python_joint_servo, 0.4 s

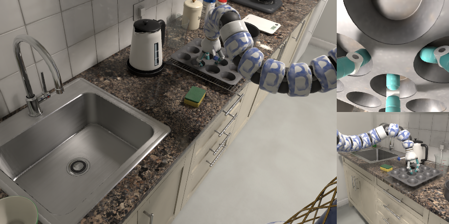R joints 76 8 -29 23 -71 -34 -52, 413 -756 218, -13 -26 -96, 86 -51 2, 48, tips 0 -39 146, 39 24 145, -9 6 147. Torso joints 727. Camera 869 393 980, -18 -71 -68, -98 17 8
arm.servo_j([1.327, 0.144, -0.514, 0.407, -1.236, -0.595, -0.901])
arm.gripper.move(0.048)
arm.move_thumb(0.000, -0.039, 0.146)
arm.move_index(0.039, 0.024, 0.145)
arm.move_middle(-0.009, 0.006, 0.147)
torso.move(0.727)

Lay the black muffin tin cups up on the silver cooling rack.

arm.servo_j([1.312, 0.147, -0.513, 0.412, -1.246, -0.601, -0.911])
arm.gripper.move(0.074)
arm.move_thumb(0.000, -0.047, 0.146)
arm.move_index(0.046, 0.027, 0.146)
arm.move_middle(-0.033, 0.019, 0.147)
